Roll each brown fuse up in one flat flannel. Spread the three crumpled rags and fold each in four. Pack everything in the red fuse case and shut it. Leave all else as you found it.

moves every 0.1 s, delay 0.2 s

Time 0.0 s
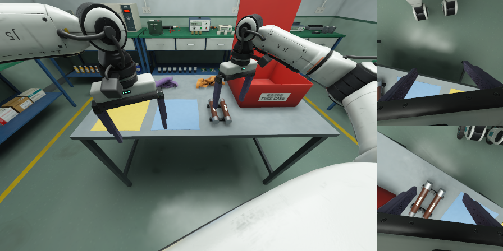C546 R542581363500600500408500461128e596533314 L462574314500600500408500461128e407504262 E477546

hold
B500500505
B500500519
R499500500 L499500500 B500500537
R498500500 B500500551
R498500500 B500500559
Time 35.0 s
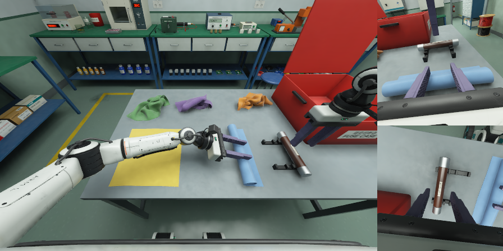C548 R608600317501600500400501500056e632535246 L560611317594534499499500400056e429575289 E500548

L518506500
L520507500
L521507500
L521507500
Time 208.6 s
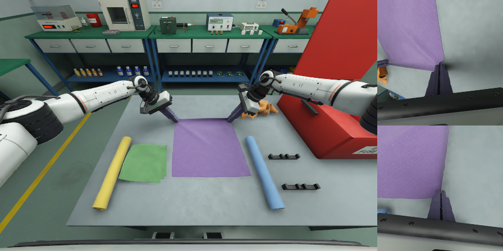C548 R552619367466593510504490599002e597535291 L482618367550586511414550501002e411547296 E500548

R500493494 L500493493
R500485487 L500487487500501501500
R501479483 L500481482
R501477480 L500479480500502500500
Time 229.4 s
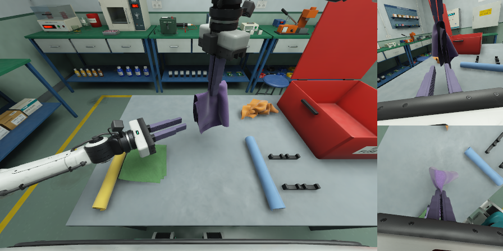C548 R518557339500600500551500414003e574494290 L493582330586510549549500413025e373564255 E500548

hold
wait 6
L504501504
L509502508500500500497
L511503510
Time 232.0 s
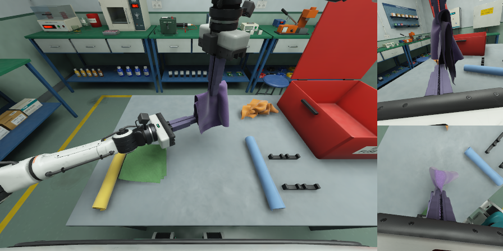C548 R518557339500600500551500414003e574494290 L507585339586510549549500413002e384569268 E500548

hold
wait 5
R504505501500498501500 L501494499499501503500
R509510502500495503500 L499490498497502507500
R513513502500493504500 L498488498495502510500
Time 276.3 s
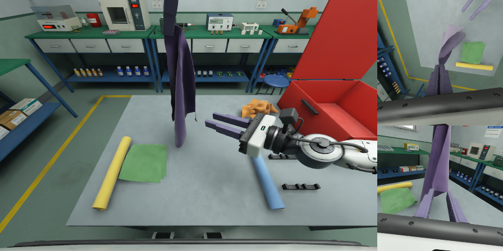C548 R515573324426526563565500576036e628528256 L486514339476592529509532406002e445474275 E500548

R489502498
R490503501
R491503504
R492502508
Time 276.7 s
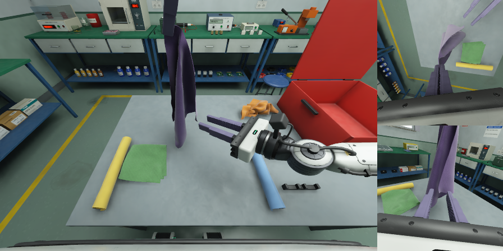C548 R509574323427526563566500575039e625528262 L486515339476592529509532406002e445474275 E500548

R492502511
R493503512
R494503512
R495502511
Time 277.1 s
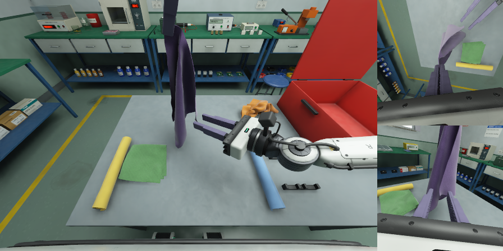C548 R506576327427526564566500575039e622528268 L486515339476592529509532406002e445474275 E500548

R496502508
R498501504
R499500501
hold
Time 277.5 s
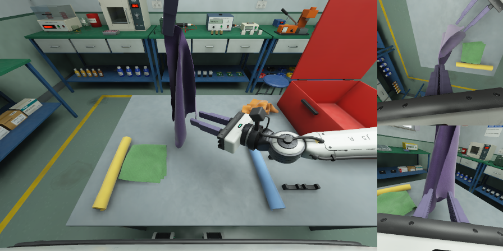C548 R504577331427526563566500575039e619529271 L486515339476592529509532406002e445474275 E500548

hold
R500500500500501500492
hold
hold
hold
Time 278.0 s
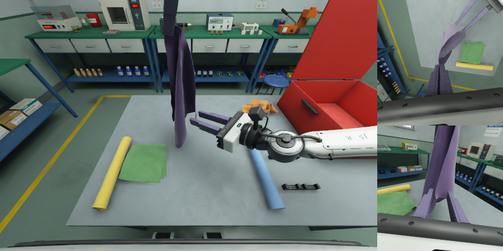C548 R504577331428526564566500575039e619529271 L486515339476592529509532406002e445474275 E500548

hold
hold
R500500500500500500492
hold
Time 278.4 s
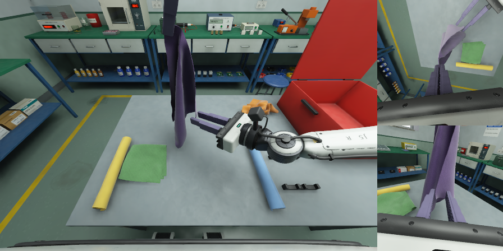C548 R504577331428526564566500575031e619529271 L486515339476592529509532406002e445474275 E500548

R499500500500500500492
hold
R499500501
R500501501500500500494
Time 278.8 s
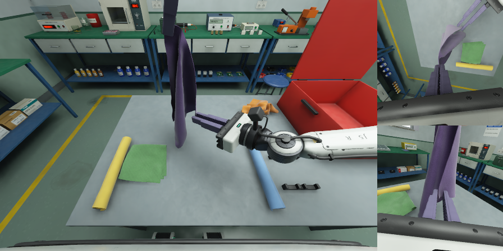C548 R503577331428526564566500575015e619529271 L486515339476592529509532406002e445474275 E500548

hold
R500500500
hold
R500500500500500500495
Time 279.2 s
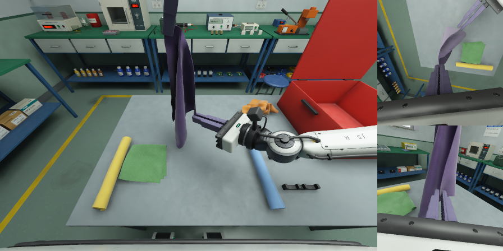C548 R503577332428526564566500575007e619529272 L486515339476592529509532406002e445474275 E500548

hold
hold
hold
hold
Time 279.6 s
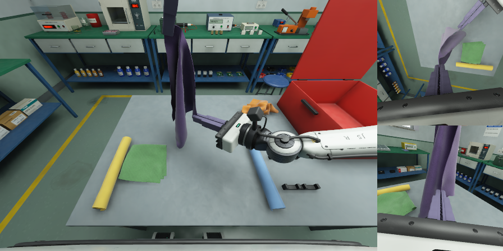C548 R503577332428526564566500575002e619529272 L486515339476592529509532406002e445474275 E500548

hold
hold
hold
R504498501499495499500 L500501500
R509495502499491497500 L499501499499500499500
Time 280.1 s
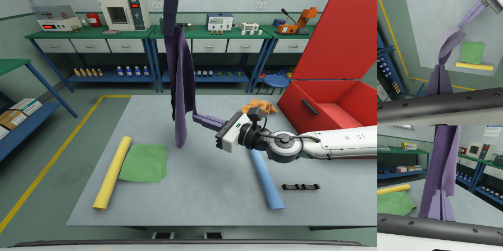C548 R503577332428526564566500575002e619529272 L486515339476592529509532406002e445474275 E500548

R513494502498488496500 L498501499
R514495502498486496500 L498501499499500498500
R515495502498485496500 L498502499499501498500
R516495502498484496500 L498502499499501498500
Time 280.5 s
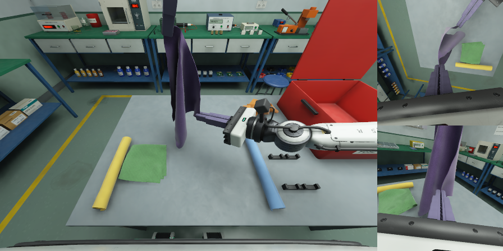C548 R508575332420530553555499584002e624527264 L485515339477593529509531405002e443474276 E500548

R517494502497484496500 L498501499499500498500
R518494502497484496500 L498501499499500498500
R517493502498484496500 L498502499499501498500
R516492501498485496500 L498502499498501498500
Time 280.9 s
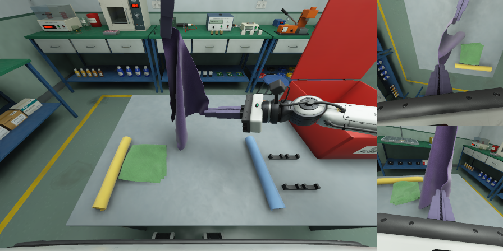C548 R515572334413537531534499594002e626530261 L484516338480594527509530405002e440474276 E500548

R516492501498488496500 L497502499498501498500
R517492501499490496500 L498502498499501497500
R516491500499492496500 L498502497499501497500
R515490500500495496500 L498502498498500497500
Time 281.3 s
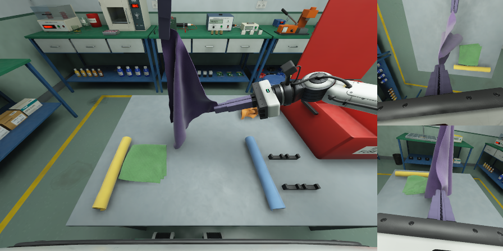C548 R523569334410543512514501599002e624528264 L483517338484595526508527404002e437474276 E500548

R514490500500497494500 L499503498498500497500
R514489499501499493500 L499503497498501497500
R513487497501500491500 L499502495498501496500
R514485495501500489500 L499502493498501495500
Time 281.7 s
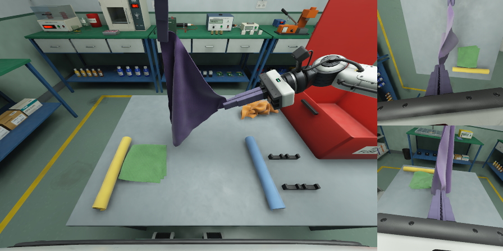C548 R530564334413550506507500600002e624525264 L482518337488596523509525403002e433475277 E500548

R513483494501499488500 L498503493498501495500
R513483493501499487500 L498504492497502495500
R513483492502500486500 L499504492497502495500
R512483492501500486500 L499503491497501495500
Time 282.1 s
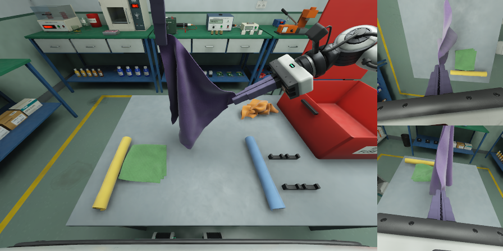C548 R536557332423563507506497600002e624518262 L482519334495598521508521403002e427476277 E500548

R512483491501500487500 L499504490497501495500
R511484492501500487500e496481497 L499505491497502495500
R509486492501500488500e495481498 L500505491497502495500
R508488491500500489500 L500505491497501495500
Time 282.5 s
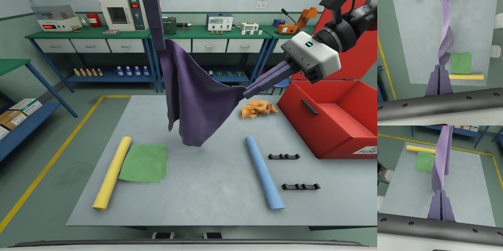C548 R541550328437578509506493600002e623510260 L481521330503599517507516402002e420477276 E500548

R507491491500500491500 L500506490497501496500
R506492491500499492500 L500507489497502496500
R506492490499499492500 L500508489497502496500
R506492489498499492500 L500509488497501496500
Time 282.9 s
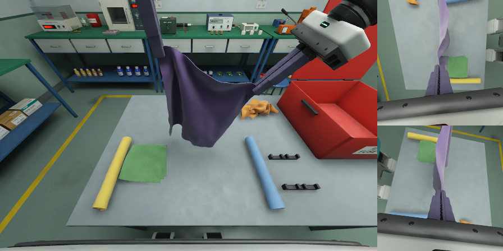C548 R545545324450586509505492600002e621505259 L481524326510599512506512401002e415479276 E500548

R506493488498499493500 L501510487497501496500e488503496
R506493487498499493500 L501511486497502496500
R505493487498499493500 L501511486497502496500
R504493488498499493500 L501511487497502497500
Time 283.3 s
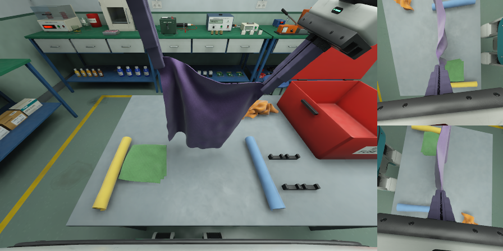C548 R547542319460592507503494600002e619501259 L482528320517598508504508400002e409481275 E500548

R504495488498499493500 L501511487497502497500
R505495488498499494500 L501511487497501497500
R504495489498500495500 L501510489497501497500
R503495491498500496500 L501509490497502497500
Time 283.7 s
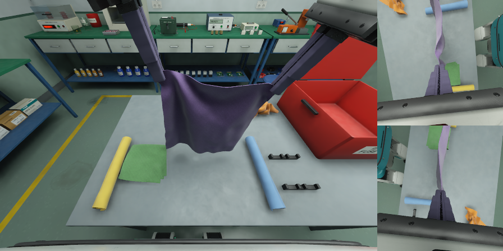C548 R549539314470595504501497600002e618498259 L482533314522598504502504400002e404483275 E500548

R503496492498499496500e496492499 L501507491
R502497494498499497500 L500506493499501498500
R501499496499500498500 L500503496
R500500499
